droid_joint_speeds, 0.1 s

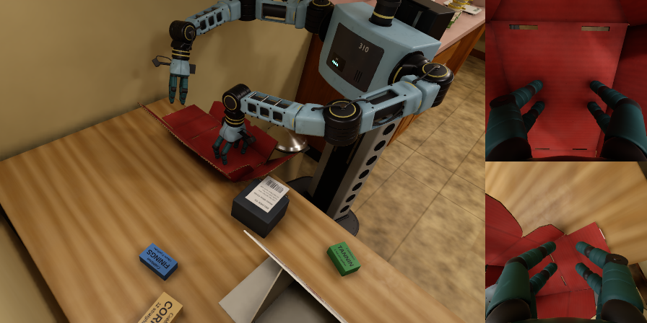R joints 81 56 -88 79 -80 64 -55, 588 -281 885, 25 34 -91, -23 -89 -39, 28, tips 19 -22 131, 19 22 131, -19 22 131, -19 -22 131. L joints 76 2 -94 65 -101 80 80, 490 -42 797, 0 0 -100, 96 27 0, 67, tips 18 42 131, 19 -41 131, -19 -42 131, -19 42 131. Torso joints 654. Base. Camera 912 633 1541, -41 -58 -70, -87 48 11

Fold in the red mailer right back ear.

[-0.34, 0.01, 0.19, -0.23, 0.31, -0.53, -0.95, 0.75, 0.000, 0.000, 0.000, 0.000, 0.000, 0.000, 0.000, 0.000, 0.000, 0.000, 0.000, 0.000, 0.00, 0.00, 0.00, 0.00, 0.00, 0.00, 0.00, 0.36, 0.000, 0.000, 0.000, 0.000, 0.000, 0.000, 0.000, 0.000, 0.000, 0.000, 0.000, 0.000, 0.000, 0.000, 0.000, 0.00]
